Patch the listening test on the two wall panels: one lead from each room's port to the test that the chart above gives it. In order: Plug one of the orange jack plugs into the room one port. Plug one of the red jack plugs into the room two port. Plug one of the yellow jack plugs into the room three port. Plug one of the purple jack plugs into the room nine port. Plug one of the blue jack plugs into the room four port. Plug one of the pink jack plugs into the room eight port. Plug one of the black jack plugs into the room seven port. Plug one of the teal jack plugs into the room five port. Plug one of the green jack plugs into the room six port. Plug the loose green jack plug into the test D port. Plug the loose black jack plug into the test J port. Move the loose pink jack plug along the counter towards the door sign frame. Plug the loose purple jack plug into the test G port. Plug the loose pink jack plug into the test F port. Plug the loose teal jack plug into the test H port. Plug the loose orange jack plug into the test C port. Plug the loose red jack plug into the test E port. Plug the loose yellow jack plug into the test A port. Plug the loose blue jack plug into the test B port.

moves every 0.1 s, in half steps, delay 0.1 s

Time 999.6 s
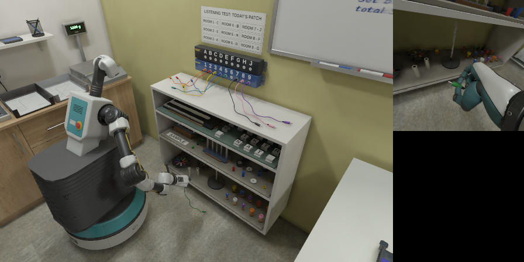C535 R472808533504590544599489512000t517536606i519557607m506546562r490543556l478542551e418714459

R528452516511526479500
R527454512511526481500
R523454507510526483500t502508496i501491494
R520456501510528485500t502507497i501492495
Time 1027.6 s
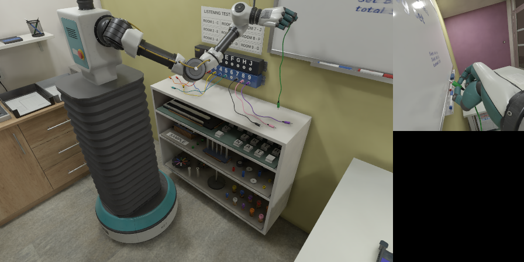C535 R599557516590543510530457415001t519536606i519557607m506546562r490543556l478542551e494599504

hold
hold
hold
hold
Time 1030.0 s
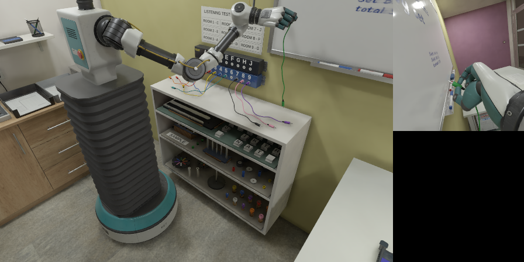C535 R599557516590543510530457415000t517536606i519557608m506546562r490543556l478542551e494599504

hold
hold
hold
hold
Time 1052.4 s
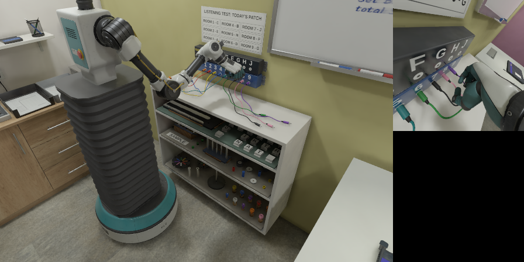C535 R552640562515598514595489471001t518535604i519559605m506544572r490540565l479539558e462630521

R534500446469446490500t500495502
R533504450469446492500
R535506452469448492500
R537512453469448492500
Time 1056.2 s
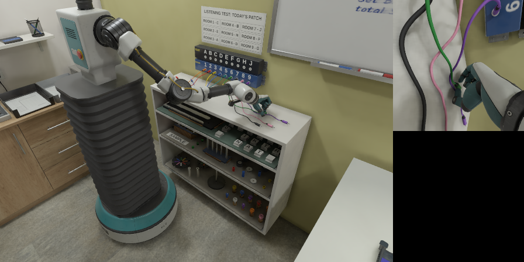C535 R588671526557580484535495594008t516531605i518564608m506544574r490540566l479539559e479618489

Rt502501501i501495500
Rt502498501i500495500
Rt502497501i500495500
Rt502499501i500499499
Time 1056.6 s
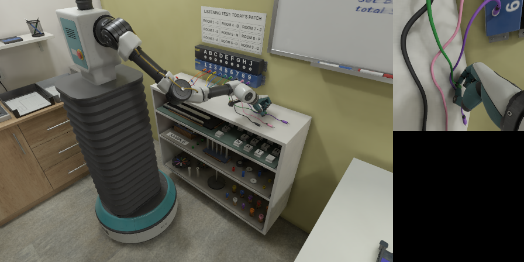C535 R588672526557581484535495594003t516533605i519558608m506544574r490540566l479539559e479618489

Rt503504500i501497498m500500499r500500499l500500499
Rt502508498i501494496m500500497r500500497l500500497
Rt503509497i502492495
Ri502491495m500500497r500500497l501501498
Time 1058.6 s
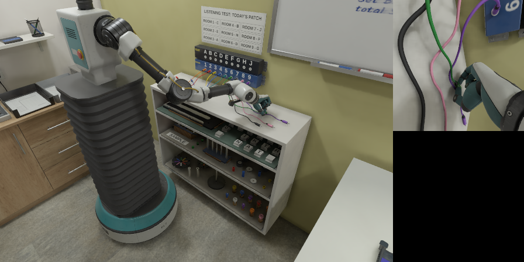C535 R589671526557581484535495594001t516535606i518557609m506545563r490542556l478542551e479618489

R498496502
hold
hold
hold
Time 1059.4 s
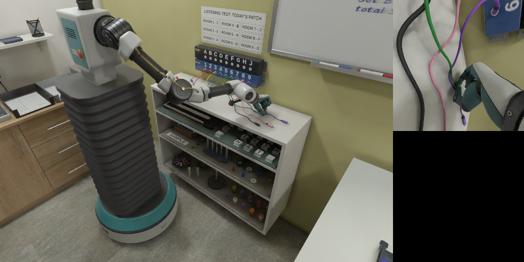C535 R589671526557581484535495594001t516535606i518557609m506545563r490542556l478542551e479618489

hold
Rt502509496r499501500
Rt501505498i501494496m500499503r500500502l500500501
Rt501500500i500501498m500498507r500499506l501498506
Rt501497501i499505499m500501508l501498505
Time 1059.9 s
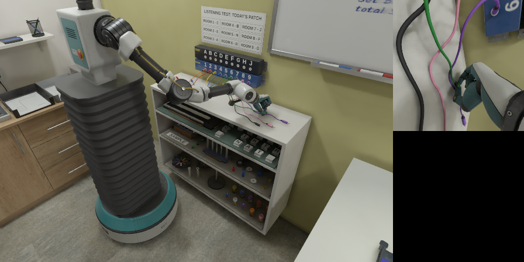C535 R589671526557581484535495594001t516535606i518557609m506544564r490542557l478542552e479618489

Rt501496501i499506499m500500507r500497505l500499503
Rm500500505r500498503l500500502
Rt501497501i500501500m500500502r500500502
Rm500500501r500500502l500500502
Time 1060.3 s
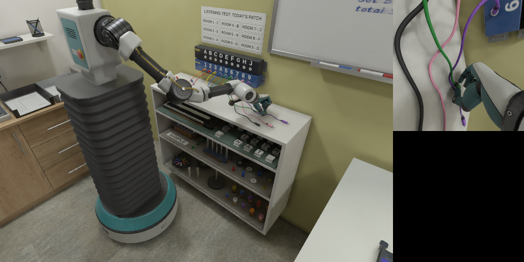C535 R589671526557581484535495594006t517532606i518563607m506543573r490539564l478540557e479618489

R494498499r500501501
R492500499t502498501r500501501l500500501
R488502498
R486502498
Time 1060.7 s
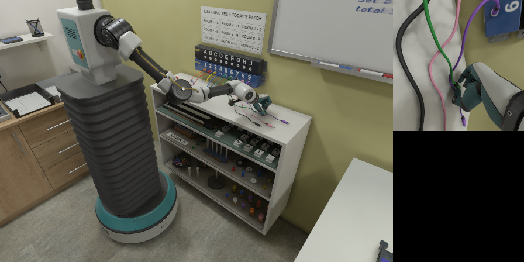C535 R588671526557581484535495594007t517531606i518563608m506543574r490540565l478540559e479618489

R488504500l501499501
R492506501
R494508501t503498502
hold
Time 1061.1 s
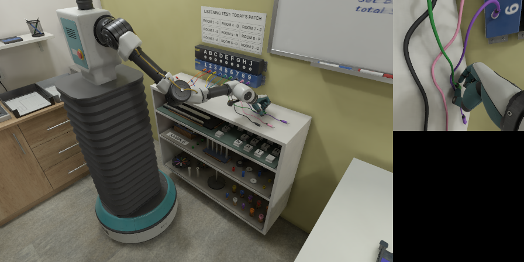C535 R587671526557580484535495594007t516531606i518563608m506543574r490540566l479539560e478618488

Rt503500502i500498500
Rt502504501i500495500
hold
Ri501495500
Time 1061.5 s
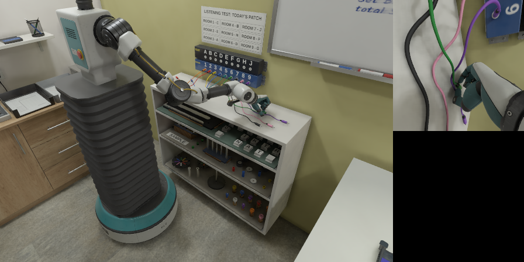C535 R587671526557580483535495594005t515532606i518561608m506543574r490540566l479539560e478618488

Rt502498501i500497500
Rt503501499i501497498l500500499
Rt503506498i501494496m500500497r500500497l500500498
Rt504509497i502491495l501500497
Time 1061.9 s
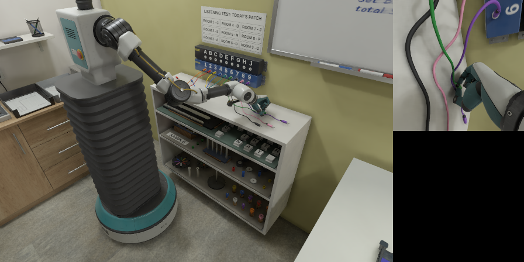C535 R587672526557580483535495594002t515533605i518557608m506543574r490540566l479539560e478618488

Rm500500497r500500497
Rt503508497m500500497r500500497l501500497
Rm500500497
Rt503508497i501490495m500500497r500500497l500500498
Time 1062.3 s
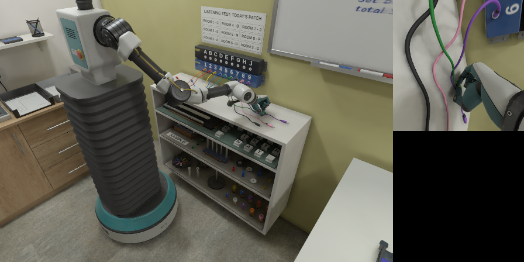C535 R587672526557580484535495594001t516535605i519557608m506543570r490540562l480539556e478618488

Rm500500497r500500497l500500498
hold
Rt503509496i502489494m500500497r499501498l500501498
R495490505500500502500t504515493i504484490m500501498
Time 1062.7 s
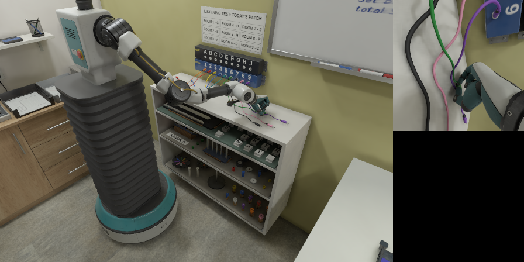C535 R587672526557580484535495594001t515535605i518557608m506544566r491540559l479539553e478618488

R493468509498496502500t504519490i504481487m500501498l500501499
R485444522496488501500r500501499l500501499
R471426536493480505500t503515492i503485490m500501498r500501498
R455416546491472507500t503510495i502488493l500501499
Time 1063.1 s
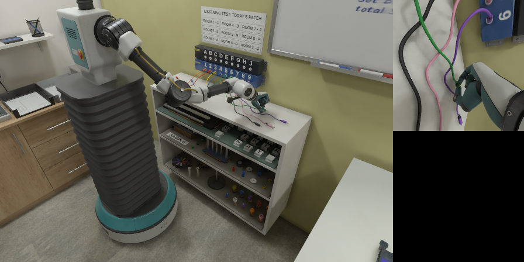C535 R586666528556581485531497595001t516535606i519557609m506544564r490541557l479540552e478617485

R444410555489466507500t503511494i502487492r500501499l500501499
R433414559487462506500t502514493i502486491r500502499
R426422565487460506500t502516491i503484489
R418436569491458505500t502518490i504482488
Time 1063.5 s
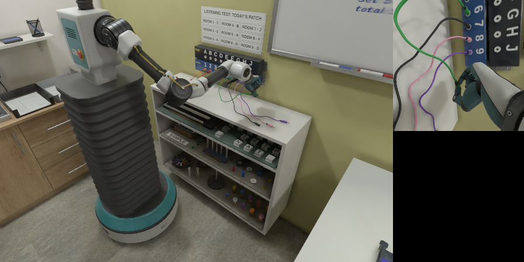C535 R574648540556583491507506600001t517535606i518557609m506545562r490543556l478542551e480613479

R413448573494458503500t503519488i504481486
R411460575495456503500i504480486
R412464579497456504500
R412468583500456502500
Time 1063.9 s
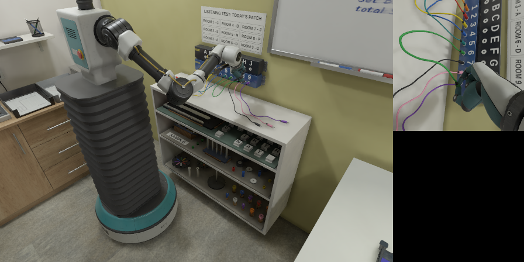C535 R556638556555584503476512596001t516535606i518557609m506545562r490543555l478542551e481613481

R414468585504456501500
R418468582506456501500
R421470578506458501500
R430474569508464501500
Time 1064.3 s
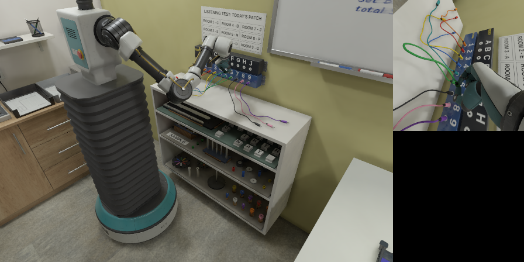C535 R538631574550584522446510584001t516535606i518557609m506545562r490543555l478542551e479619494

R441476559508470501500
R457482547506476499500
R471488534504482499500t502515491i503484489
R485494522502490500500t502511494i503488492m500500499l500501499
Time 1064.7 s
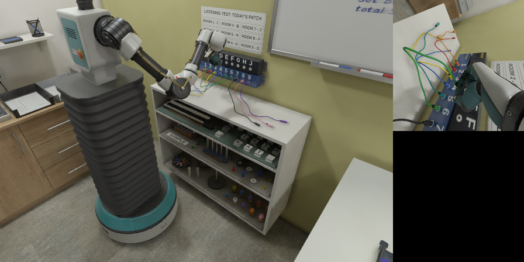C535 R525627588543582537428506569001t516535606i518557609m506545562r490543555l478542551e476622506

R496498514t502509495i502490493l500501500
R499500508m500500501
R498500502m500500501
R496498499500500500500
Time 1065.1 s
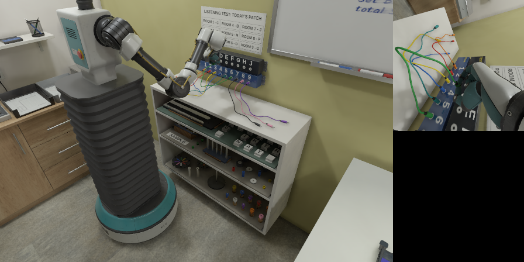C535 R524627591541582540425506566001t517535606i520557609m507545562r490544555l478543550e475623511

hold
hold
R493490491500502500500
R487482480500506500500
R486492470500516498500
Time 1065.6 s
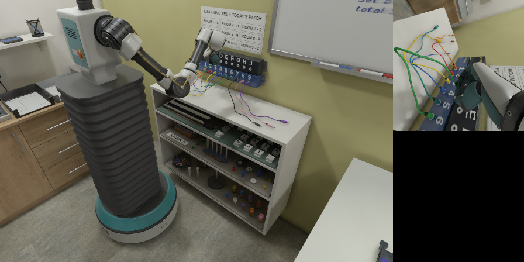C535 R523627591541582540425506566001t517535606i520557609m506545562r490544555l478543550e475623510

R494512467498526498500
R500530460498536498500
R500536454500542498500
R501540448500546498500
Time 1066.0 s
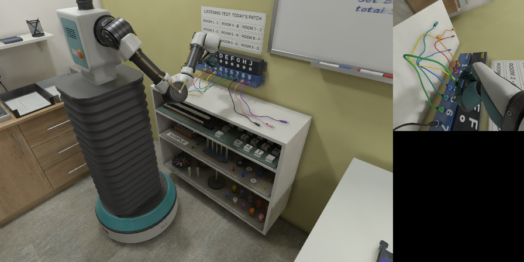C535 R523629583549582531439507579001t517535606i520557609m506545562r490544555l478543550e472626499

R502540444502546498500
R504542440502546498500t501510495l501499500
R505544438503546496500t501509496
R506546438505546497500t501511495i501489493
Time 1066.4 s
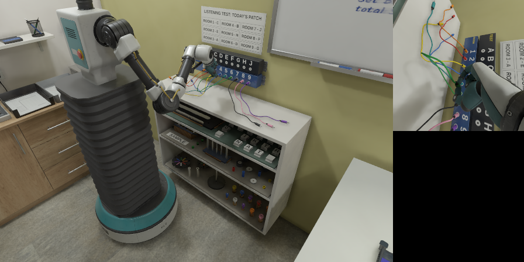C535 R524639570557581513469506595001t517535606i520557609m506545562r490544555l478542550e463629484

R509550437506546497500t501513493i501487491
R513552433506546497500t502515492i502485490
R513554433506546497500t503516491i502483489
R513556435506544497500t503518489i502481487
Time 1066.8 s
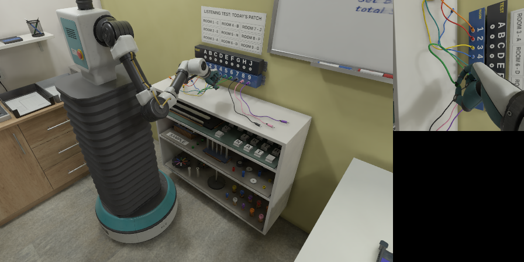C535 R527650555560580496503502600001t516535606i520557609m506545562r490544555l478542550e453630472

R513558437506542497500t504520487i505480485
R512552445506534497500
R508548457505526497500
R504544472503516496500t504517489i504482487
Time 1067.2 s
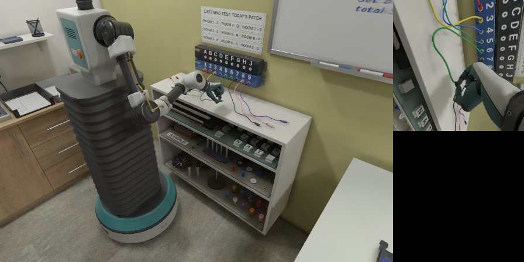C535 R530662540559579483532497595001t516535606i518557609m506545562r490544555l478542550e444630465

R501538490t503513493i503486491m500500499l500501500
R500526502500502500500t502509495i502490493
R499512504
Rm500500501
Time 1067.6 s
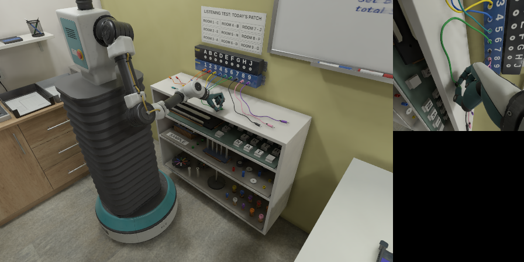C535 R530670536558579479539495592001t516535606i518557609m507545562r490544555l478542550e440632466

R500500502l500499500
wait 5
R500498502
hold
hold
hold
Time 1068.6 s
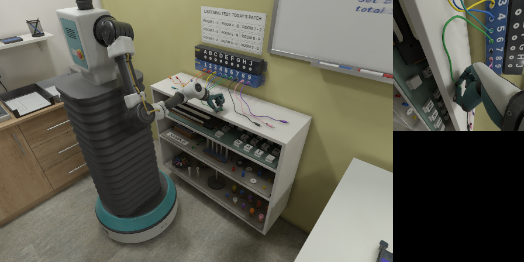C535 R530671536558579479539495592001t516535606i518557609m506545563r490544555l478542550e440632467

Rt501507497i501492496
Rt500503499i500497499
R500498502t500499500i500501500
Rt500496501i500503500
Rt500494501i499506500
Rt501495500i499507499m500499505r500498504l501499503
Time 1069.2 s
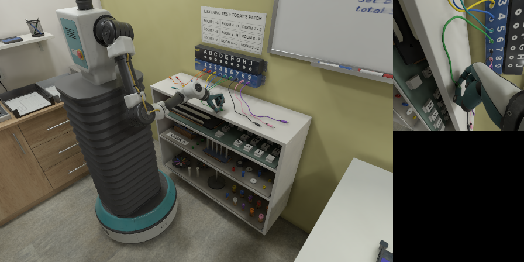C535 R530671536558579479539495592004t516533606i518558609m506545563r490544555l478542550e440632467

Rt501499499i499504499m500498507r500496505
Ri500501499m500498507r500499505l501498506
R498494502t501502500m500500506r500500503l500499503
R494476497m500500504r500500502l501498503
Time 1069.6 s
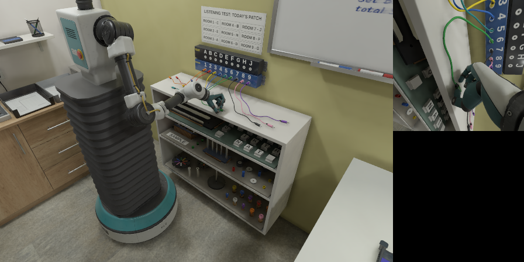C535 R531672536558579479539495592009t517529606i518564608m506543569r490541560l478540554e440632467

R489462492m500500503r500500502l501499503
R490470497501498504500r500500502
R493486505503496506500r500500502
R499498508501496504500r500500502l500501501
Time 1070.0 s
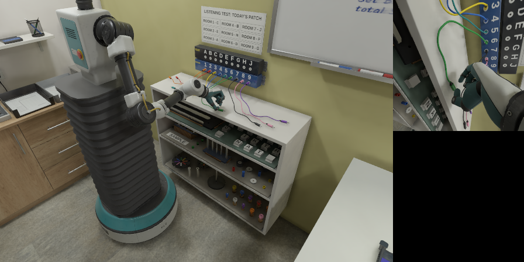C535 R529666535557579480539495592008t517531607i518564608m507543574r490541563l479538558e442629462

R499504506r500500502
R499504504
Rr500499501
hold
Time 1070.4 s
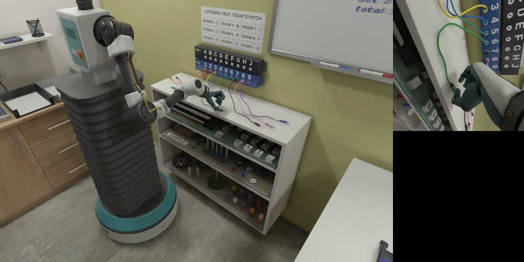C535 R529667536556581482538495593008t517531606i518564608m507543574r490541565l479539559e443629462

hold
R502502500500504500500
R506508501500508500500
R506512501500510500500
R506512501500510500500
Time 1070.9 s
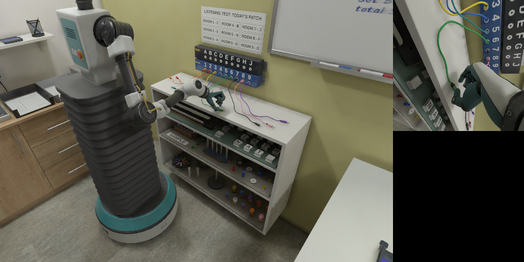C535 R529668536556581480540495591008t517531606i518564608m507543574r490540566l479539559e442630464

R504512503
R500514502
R498512502
R500506502
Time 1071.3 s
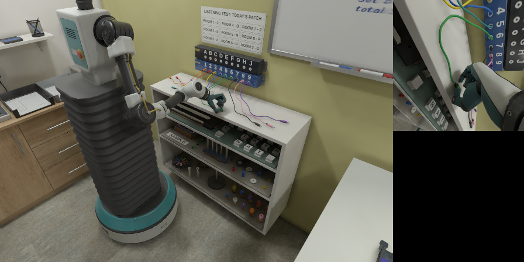C535 R530672536555581478544495590008t517531606i518564608m507543574r490540566l479539559e440632467

hold
hold
Rt502504501i501495500
R500504500
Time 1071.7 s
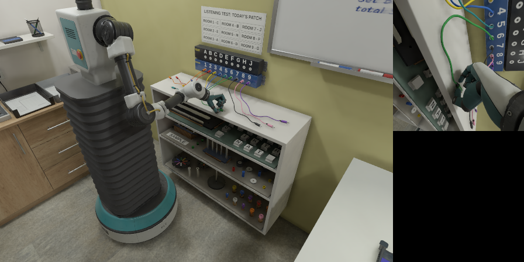C535 R530672536555581478544495590008t516531606i518564608m507543574r490540566l479539559e440632468

Rt501504501i500495500
Ri500495500
Ri500495500
Rt501498499i500499499
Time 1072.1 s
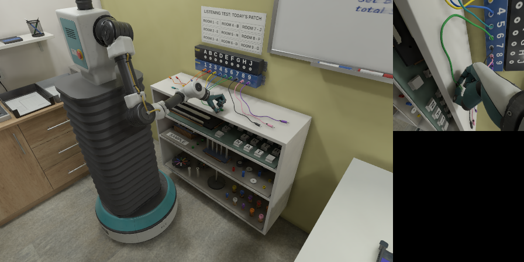C535 R530672536555581478544494590001t516535606i518559608m507543574r490540566l479539559e440632467

Rt502502498i501496498m500501498r500501498l500500499
Rt502506496i501493496m500500497r500500497l500500497
Rt502507497m500500497r500500497
Rt502508497i502492497m500500497r500500497l501501497
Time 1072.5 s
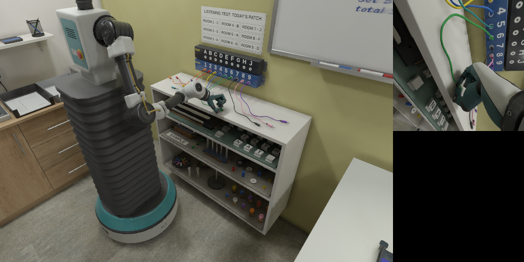C535 R531672536555581478544494590001t517534605i518558607m507544572r490540564l479539558e440632467

Ri502491496m500500497r500500497
Rm500500497r500500497l501501498
Rt501509496m500500497r500500497l500500498
R498502502t501511495i501489495m500500497l500500498
